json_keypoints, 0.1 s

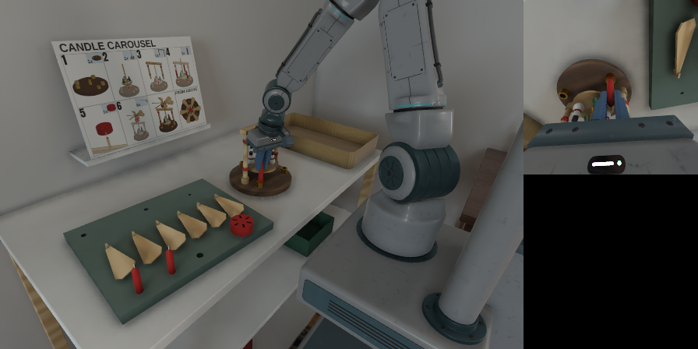R 470 -42 99, 23 -6 -97, 26 96 1, 12. Base. Camera -23 599 504, 53 -70 -48, -78 -62 4
{"arm": {"points": [442.4, -35.4, 215.5, 466.1, -58.1, 99.0, 474.6, -26.8, 99.1]}, "base": [0.0, 0.0, 0.000]}

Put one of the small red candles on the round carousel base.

{"arm": {"points": [442.4, -35.5, 210.0, 467.7, -52.2, 93.5, 473.0, -32.9, 93.6]}}
